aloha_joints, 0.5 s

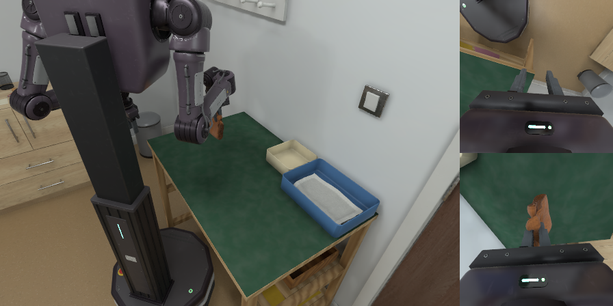R joints -17 1 6 117 -68 -87 28, 363 -200 182, 20 -3 -98, -56 81 -14, 10. L joints -27 17 -5 111 -44 -73 29, 294 204 98, 8 0 -100, 46 89 4, 41. Torso joints 945. Base. Camera -656 -535 803, 77 21 -61, 27 -96 1
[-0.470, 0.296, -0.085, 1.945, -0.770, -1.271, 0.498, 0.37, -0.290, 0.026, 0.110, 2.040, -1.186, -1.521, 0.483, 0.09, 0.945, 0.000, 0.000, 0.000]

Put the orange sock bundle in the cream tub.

[-0.469, 0.295, -0.085, 1.943, -0.771, -1.272, 0.497, 0.37, -0.289, 0.030, 0.106, 2.040, -1.184, -1.520, 0.487, 0.05, 0.945, 0.022, -0.001, -0.189]
